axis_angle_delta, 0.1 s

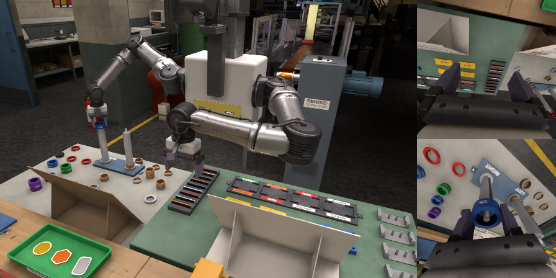R 64 -688 255, 0 0 -100, -71 70 0, 52. L 446 44 388, 0 0 -100, 0 -100 0, 94. Base. Camera 1111 426 865, -82 -37 -44, -42 91 2

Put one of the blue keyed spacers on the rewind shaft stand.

right position: 0.0 0.0 -0.5; rotation: -0.97 0.26 0.00 0.3; gripper: 4.2
left position: 0.0 0.0 0.0
base: 0.0 0.0 0.0
